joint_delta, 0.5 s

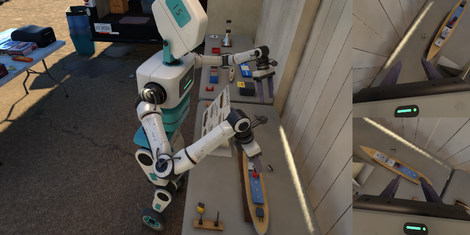R joints 58 47 -31 103 -109 102 3, 536 -264 318, 35 24 -91, 57 -82 1, 71. L joints 65 52 -41 101 -103 96 4, 539 263 317, 33 -24 -91, -58 -82 0, 70. Torso joints 392. Base. Camera 479 -948 1016, -30 73 -61, 92 38 0

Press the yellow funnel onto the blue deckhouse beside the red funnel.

R366595568554529410519500 B500500500
